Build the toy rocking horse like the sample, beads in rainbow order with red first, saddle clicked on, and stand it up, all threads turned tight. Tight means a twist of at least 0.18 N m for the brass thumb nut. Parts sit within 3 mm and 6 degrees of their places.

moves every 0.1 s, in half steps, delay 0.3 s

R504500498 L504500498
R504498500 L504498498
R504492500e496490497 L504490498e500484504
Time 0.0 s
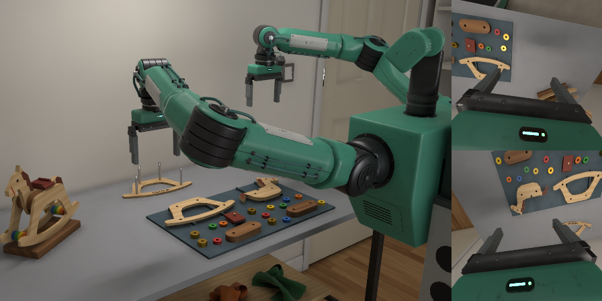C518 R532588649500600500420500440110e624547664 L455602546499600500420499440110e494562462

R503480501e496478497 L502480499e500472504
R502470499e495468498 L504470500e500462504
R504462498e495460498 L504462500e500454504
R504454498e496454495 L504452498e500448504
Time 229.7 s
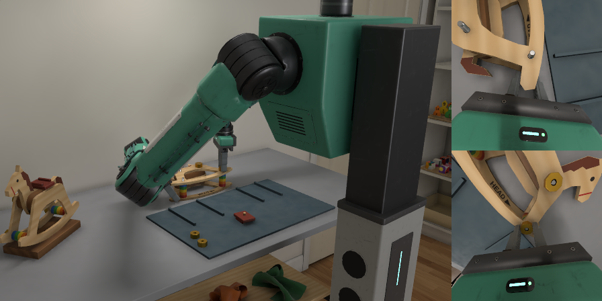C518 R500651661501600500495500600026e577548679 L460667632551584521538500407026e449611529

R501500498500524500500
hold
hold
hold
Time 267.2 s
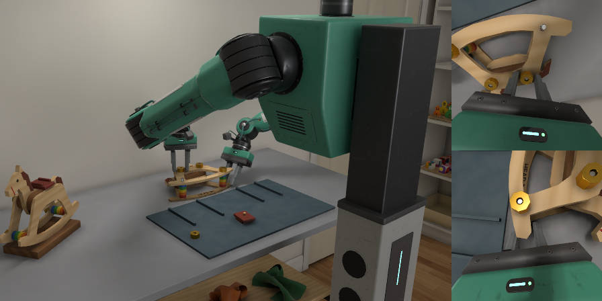C518 R505667665468583455419500559027e604577677 L462651658499600500411499455035e450589565

L498500499500478500486
L500500497500538500500
L500500497500580500500
L501500496500602500500
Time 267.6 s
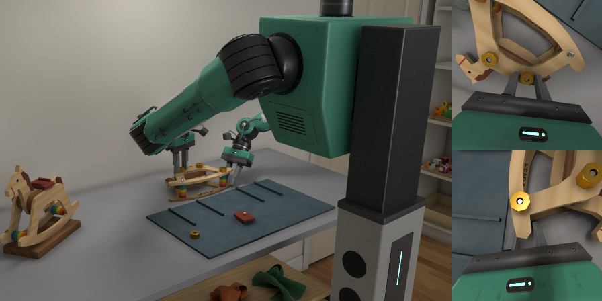C518 R505667665468583455419500559027e604577677 L462651658499600500446499416034e452591565

L501500496500606500500
L500500497500606500494e488474506
L500500497500606500500
L500500497500606500500
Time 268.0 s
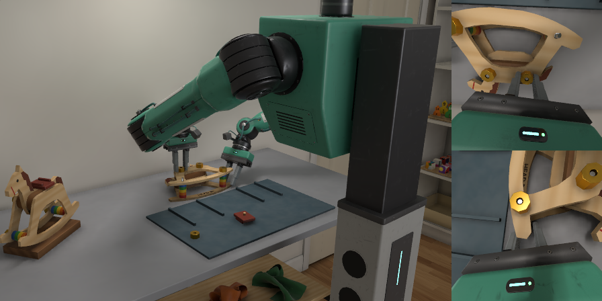C518 R505667665468583455419500559027e604577677 L462651658499600500406499466025e450588566

L500500497500606500500
L500500497501606498500e490476507
L500500497501600498500
L500500497500564500500
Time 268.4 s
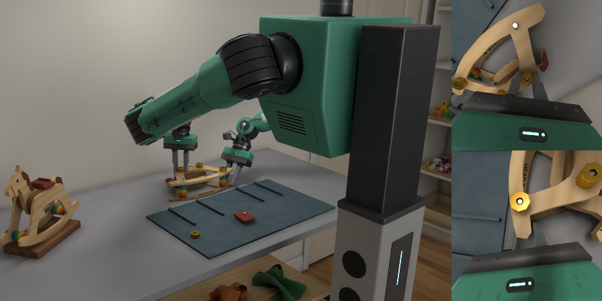C518 R505667665468583455419500559027e604577677 L462651658499600500408499540025e448584566

L500500497500524500500
L500500497500504500500
hold
L500500497500508500500
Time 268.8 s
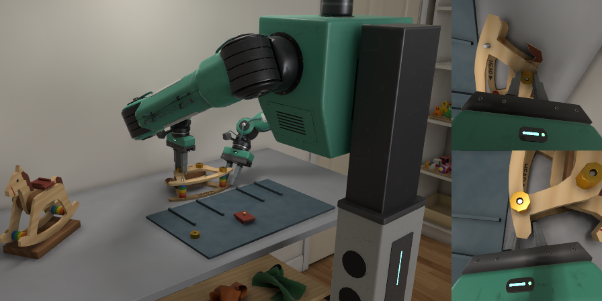C518 R505667665468583455419500559027e604577677 L462651658499600500437500578025e446581567

L500500497500544500500
L500500497500578500500
L500500497500564500500
L500500497500528500500
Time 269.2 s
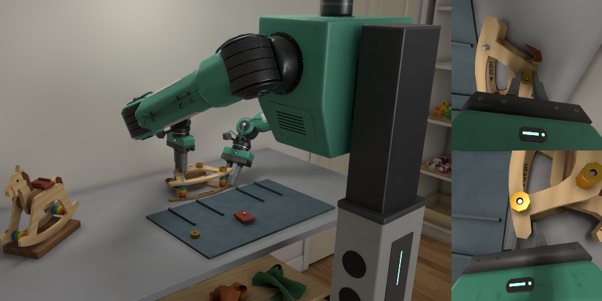C518 R505667665468583455419500559027e604577677 L462651658499600500447500585025e446581567

hold
hold
L500500497500546500500e497484508
L500500497500584500500
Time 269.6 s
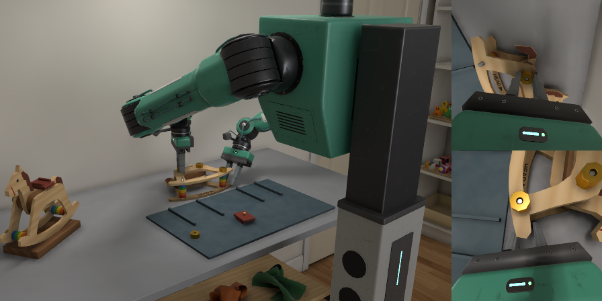C518 R505667665468583455419500559027e604577677 L462651658499600500473500596025e446580567

L500500497500568500500
L501500496500528500500
hold
hold
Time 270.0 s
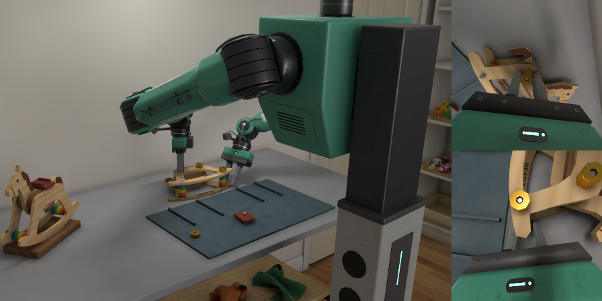C518 R505667665468583455419500559027e604577677 L462651658499600500508500600025e445578568

L501500496500546500500
L501502496500584500500
L501502496500570500500
L502500497498530499490
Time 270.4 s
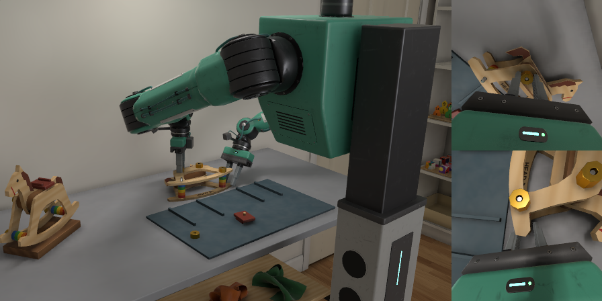C518 R505667665468583455419500559027e604577677 L462651658499600500524500597027e445578568

L501500498498508499490
L501500498500502500500
hold
hold
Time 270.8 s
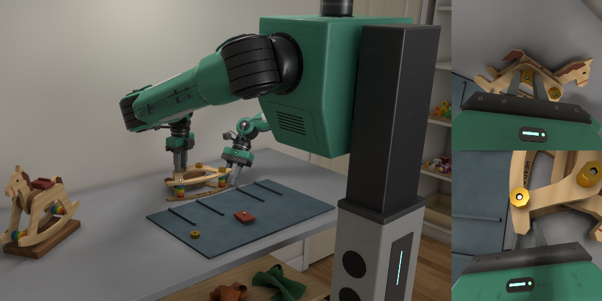C518 R505666665468583455419500559027e604577677 L462651658499600500552501585027e444577568

hold
L500500497500500500510
hold
hold
L500502497
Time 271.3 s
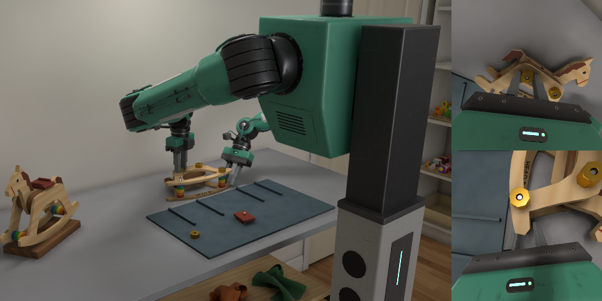C518 R505666665468583455419500559027e604577677 L462651658499600500552501585037e444577568

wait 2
L500490497
L501478496500498500500
L503466480500490500500e479478489
L507462458500480500497
L512472426500462500500
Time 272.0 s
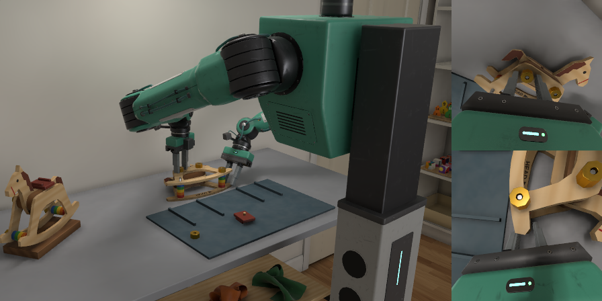C518 R505667665468583455419500559027e604577677 L462649658499600500552501585037e444576568

L517486399500448500500
L520498379498438499500
L522500373498434499500
L522506373498434499500
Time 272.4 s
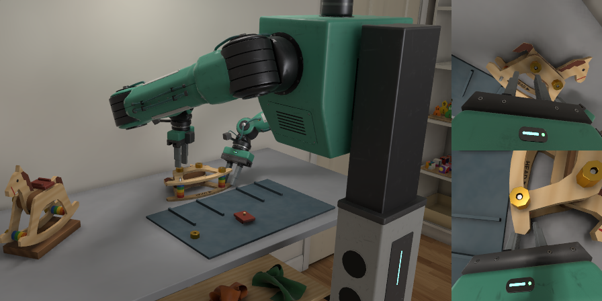C518 R505667665468583455419500559027e604577677 L464643648499600500534500594034e435575557

L523510374498434499500
L523518374498432499500
L522522373498432499500
L522528373497434500500
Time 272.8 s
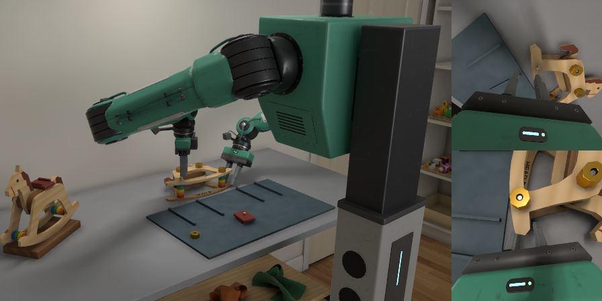C518 R505666665468583455419500559027e604577677 L468643623499600501489499599034e427580536

L523530374497434500500
L524532377500434500500
L522530376500434500500
L522528379498436499500e505500398
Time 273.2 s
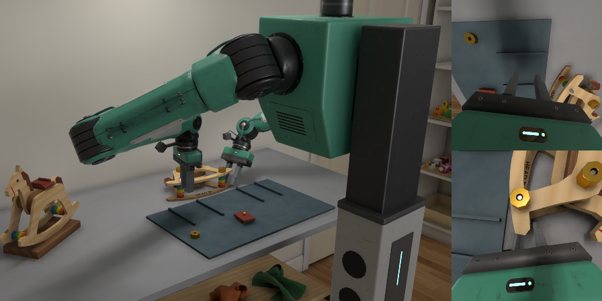C518 R505666665468583455419500559027e604578677 L472647597499600500444499583034e425585514

L520526389498440499500e508494408
L516522417500454500500e508492430
L511514446499470502500
L505508474
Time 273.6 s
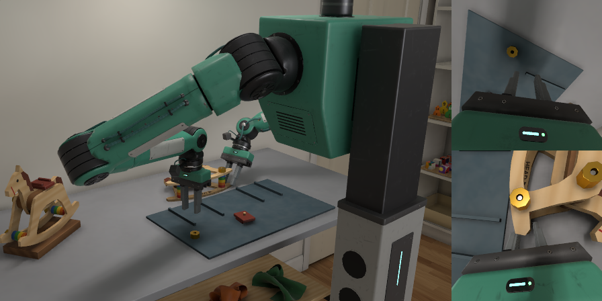C518 R505666665468584455419500559027e604578677 L477653571500600500412500548034e426586492

L503504492498496499500
L501502498
hold
hold
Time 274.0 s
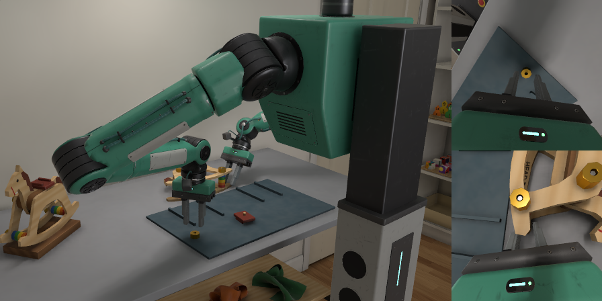C518 R505666665468584455419500559027e604578677 L478656562499600500405499531034e427586486

hold
L503502500
hold
L503502500
hold
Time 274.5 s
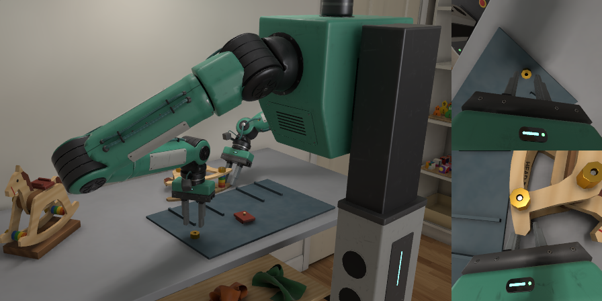C518 R505666665468584455419500559027e604578677 L478656561500600500405500531034e427586486

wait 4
L502506501500508500500
L502512504500518500500
L502518507502532501500
L502524507502542501500
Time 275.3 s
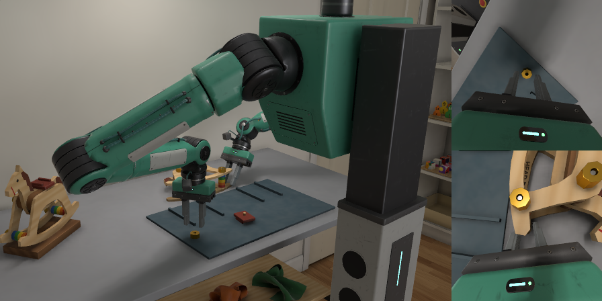C518 R505666665468584455419500559027e604578677 L479656562500600500405500532034e427586486

L502528507500538500500
L502532504500526500500
L502532501500514500500
L501530498
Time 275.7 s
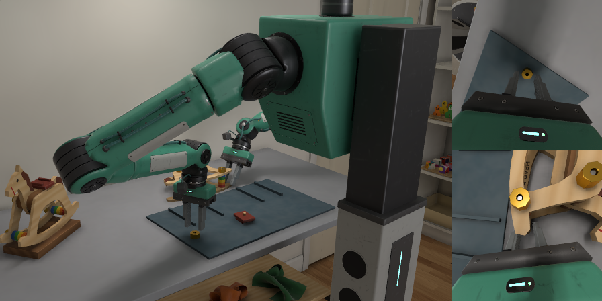C518 R505666665468584455419500559027e604578677 L479660563499600500415499553034e427587489

L501522498
L501516498
hold
hold
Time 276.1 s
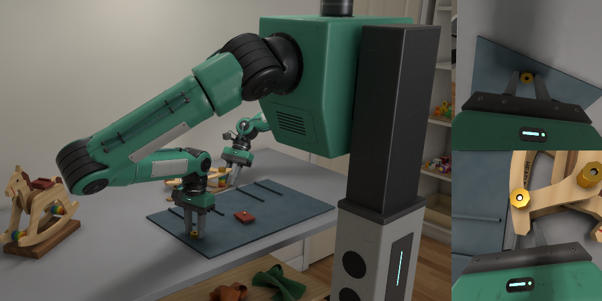C518 R505666665468584455419500559027e604578677 L479665564499600500421500561034e428588489

L501504498
L501500498500500500482
hold
hold
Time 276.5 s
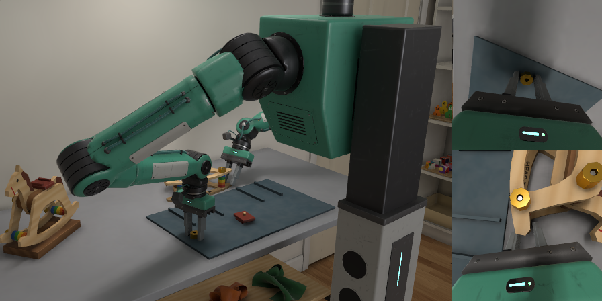C518 R505666665468584455419500559027e604578677 L479666564499600500421499561034e428589489

L503500500
hold
hold
L501500498
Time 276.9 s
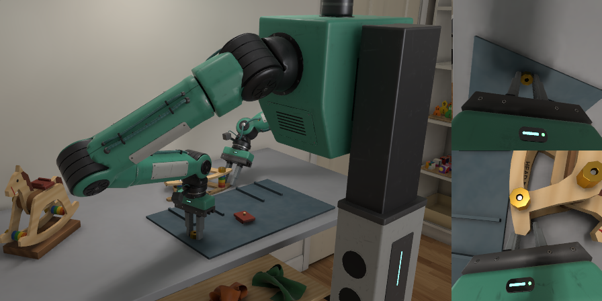C518 R505666665468584455419500559027e604578677 L479666564499600500421499561025e428589489

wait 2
L501488498
L499474502500496500500
L497460513500482500500
L494452531500464500500
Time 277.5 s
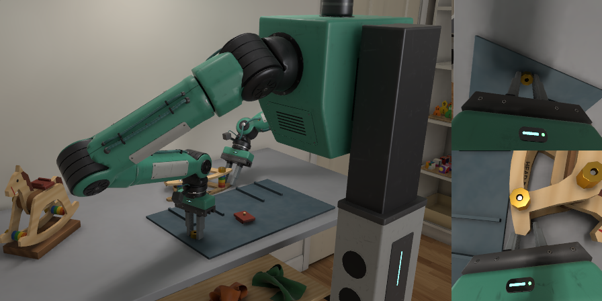C518 R505666665468584455419500559027e604578677 L479666564499600500421499561025e428588489

L487456553500438500500
L484468571500416500500
L481478581500402500500e512528557
L480480585499398502500
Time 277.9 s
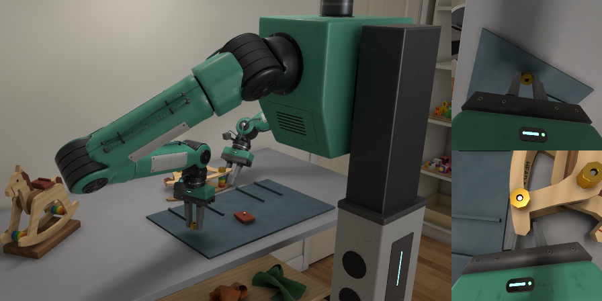C518 R505666665468584455419500559027e604578677 L478656568499600500411499545025e427588492

L479480587499396502500
L480480585502396501500
L478480584502396501500
L477480586502396501500
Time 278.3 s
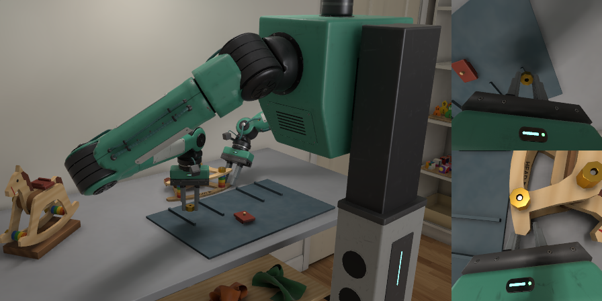C518 R505666665468584455419500559027e604577677 L474651585500600500403499477025e431596505

L479480587500396503500
L479482587500396503500e533524576
L479486587502396501500e536520575
L478492584502396501500e541520574
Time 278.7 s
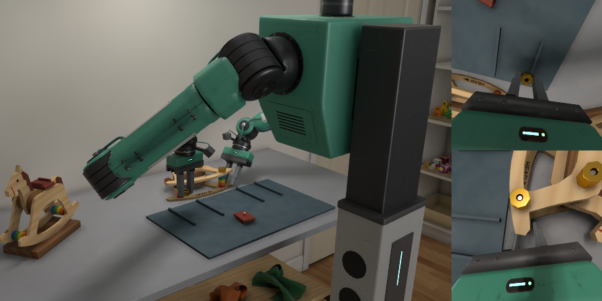C518 R505666665468584455419500559027e604577677 L470647601500600500437500422025e436601514

L481500581502398501500e545518572
L482504577502408501500
L485504559502430501500
L489504537502452501500
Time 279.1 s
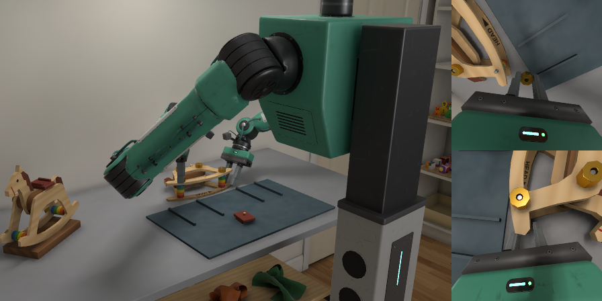C518 R505666665468584455419500559027e604577677 L465644619500600499508499400025e444607530

L493502515502476501500
L498502503502492501500
hold
hold
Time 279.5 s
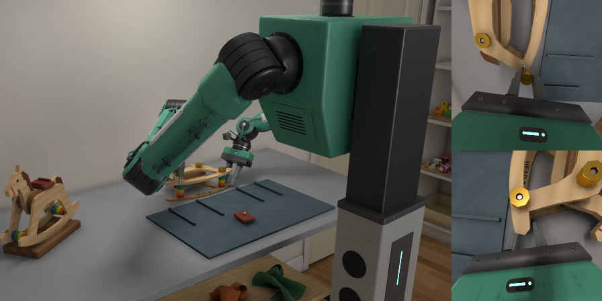C518 R505667665468583455419500559027e604577677 L462645632500600500559500419025e452609541

hold
hold
hold
hold
hold
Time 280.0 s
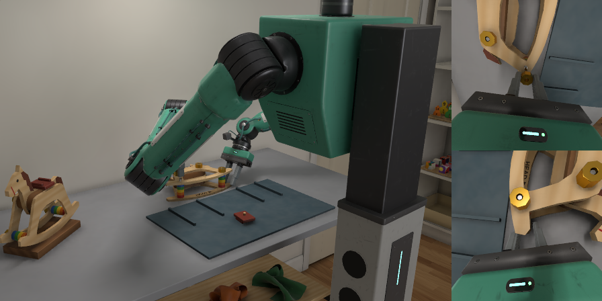C518 R505667665468583455419500559027e604577677 L462645632499600500560500420025e452609541

L500500497
hold
L500500497
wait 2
L503502500
L505502504
L507504508
L507506510
L506512509
L504516505
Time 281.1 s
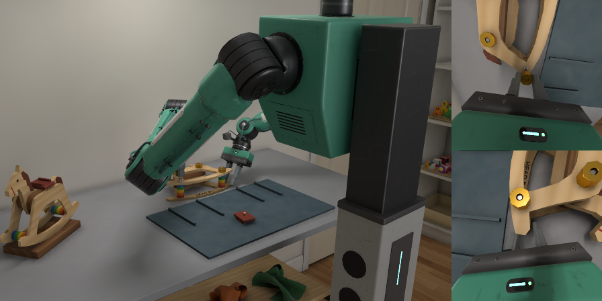C518 R505666665468583455419500559027e604577677 L462645633499600500560500420025e453609542

L502518501
L501520498
L501516498
L501512498
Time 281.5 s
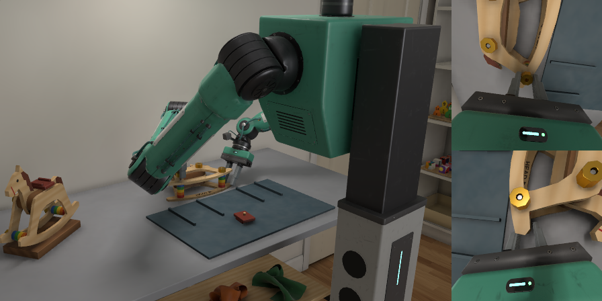C518 R505667665468583455419500559027e604577677 L463648635499600500560500420025e454610543

hold
hold
L501504498500550500500
L500504497500600500500e459464504
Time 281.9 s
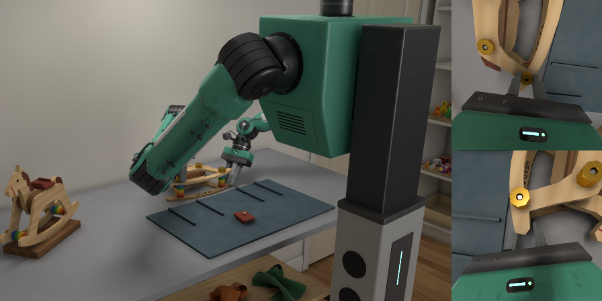C518 R505666665468584455419500559027e604577677 L463650635499600500560500420025e454610543

L501506496500622500500
L501506496500622500500
L501506496500622500500
L501506496500622500500e466458509
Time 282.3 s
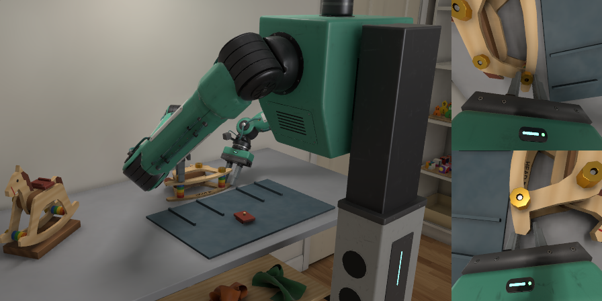C518 R505667665468583455419500559027e604578677 L463650635499600500509500400025e448605543

L501506496500624500500
L501506496500624500500
L501506496500624500500
L501506496500622500500e476462509
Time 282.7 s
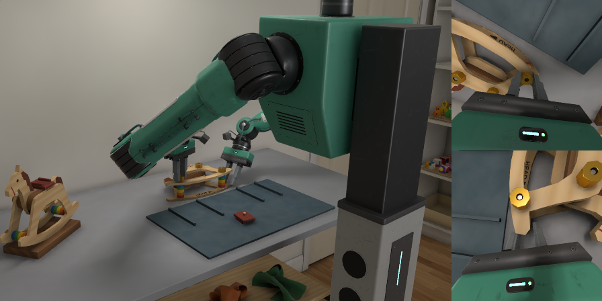C518 R505666665468583455419500559027e604578677 L463650635499600500438500422025e443599544

L501506496500622500500
L501506496500622500500
L501506496500622500500
L499506494500622500500e484464511
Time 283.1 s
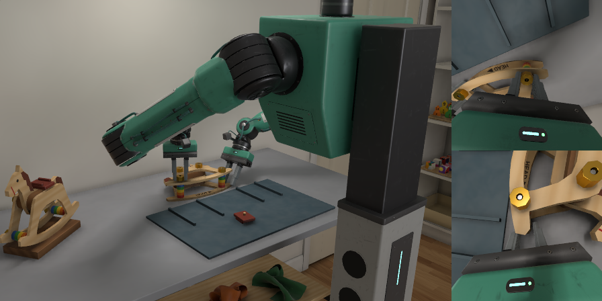C518 R505667665468583455419500559027e604578677 L463650635499600500400499509025e437590545

L500506493500622500500
L500506493500622500500
L500506493500622500500
L501506496500624500500
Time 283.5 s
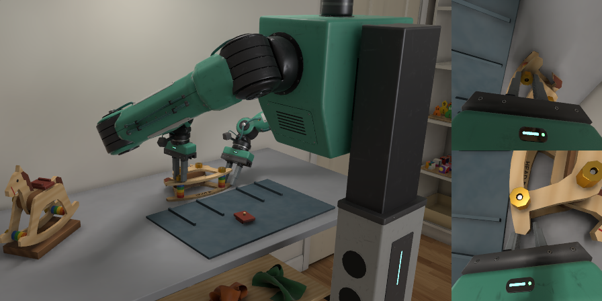C518 R505666665468583455419500559027e604577677 L463650635499600500443499582025e434584547

L501506496498624499500e490468513
L499506494498622499500
L499506494500622500500
L499506494500622500500
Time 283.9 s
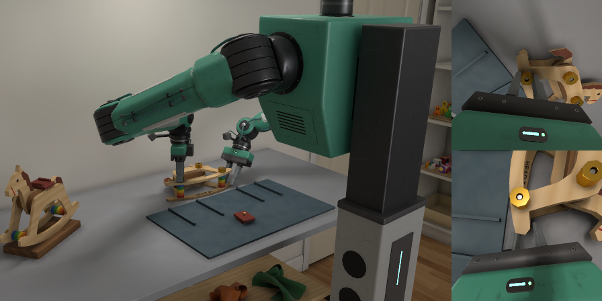C518 R505666665468583455419500559027e604577677 L463650635499600500527500596025e432578549

L499506494498622499500
L499506494498616499500e496474515
L499506494500576500500
hold
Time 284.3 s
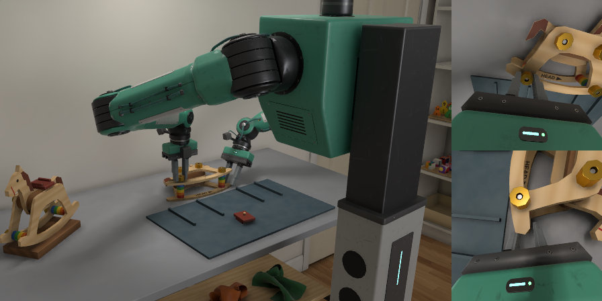C518 R505666665468583455419500559027e604577677 L463650635499600501591501542025e430573550

hold
hold
L499506494497452500510
L499506494497404500500
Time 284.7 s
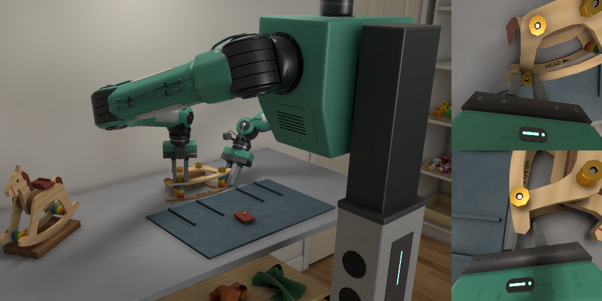C518 R505667665468583455419500559027e604577677 L463650635499600501600501510025e430571551

L502504497500382500500
L501500498502382501500
L501500498502382501500e506518495
L501500498500380500500
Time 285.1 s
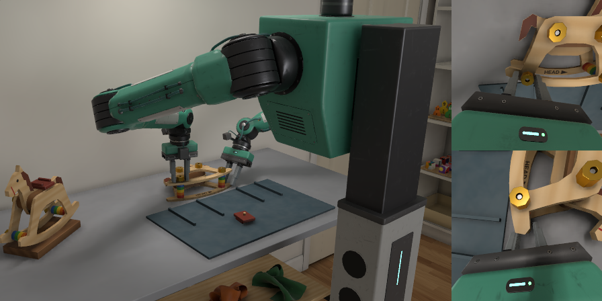C518 R505667665468583455419500559027e604577677 L463651635499600500580501560035e431575550

L501502498500380500500
L501502498499380502500
L501500498499380502500
L501500498502380501500e510522497
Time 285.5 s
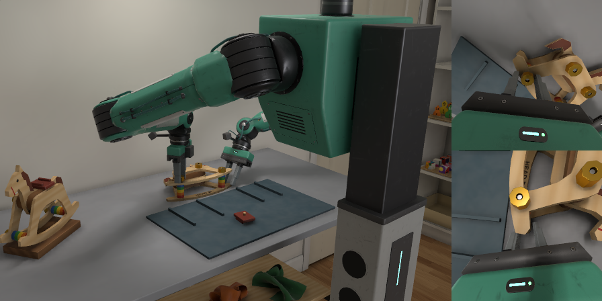C518 R505666665468583455419500559027e604577677 L463651635499600500507500600035e432580548

L498502499502380501500
L498502499500380500500
L501502498500380500500
L501500498500380500500
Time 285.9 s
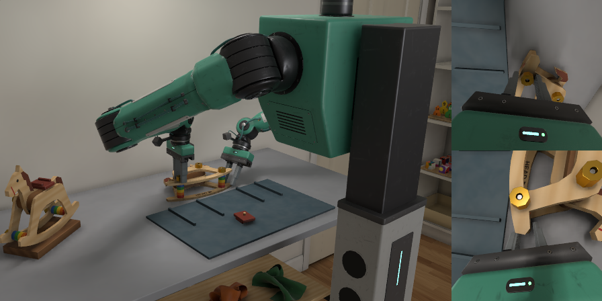C518 R505667665468583455419500559027e604577677 L463651635499600500429499570035e434585546

L501500498500380500500
L501502498500382500500e517524498
L501502498502382501500
L500500500502380501500
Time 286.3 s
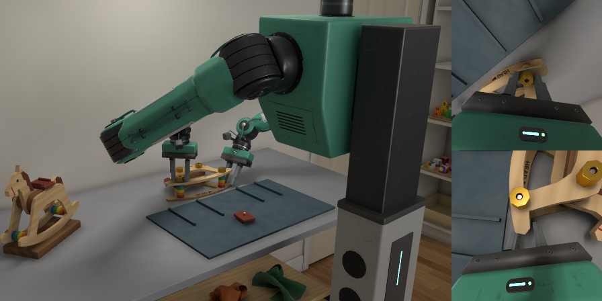C518 R505666665468583455419500559027e604577677 L463651635499600500400499492035e438592545

L501502498500380500500
L501502498500380500500
L501500498500380500500
L501500498500388500500e527528501
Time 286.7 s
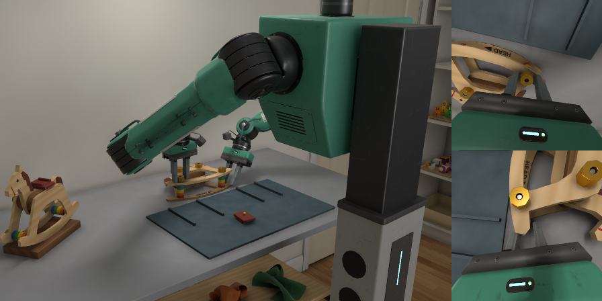C518 R505666665468583455419500559027e604577677 L463651635499600500441500419035e443599543

L498502499502428501500
L498502499502480501481
L500500497500544500500
L501500498500592500500
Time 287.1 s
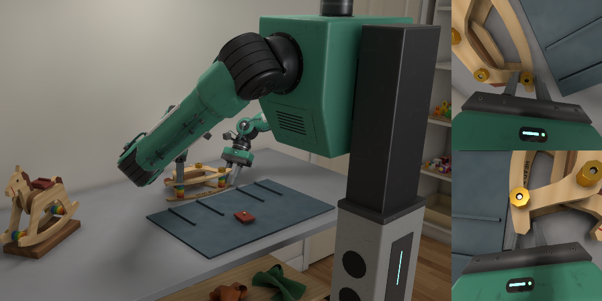C518 R505667665468583455419500559027e604577677 L463651635499600500511500401035e448605543

L501500498500616500500e467458510
L501500496500620500500
L500500497500620500500
L500500497499620502500
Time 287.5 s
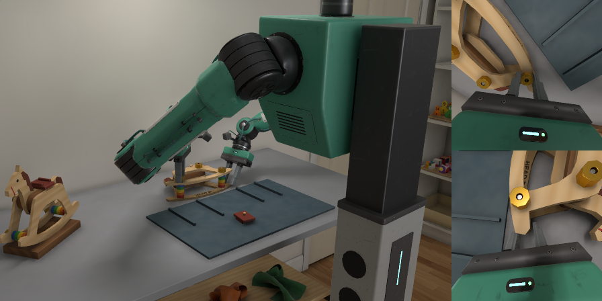C518 R505666665468584455419500559027e604577677 L463651635499600500460500408025e444601543

L500500497500620500500e475460513
L500500497500620500500
L500500497500620500500
L501500496500620500500
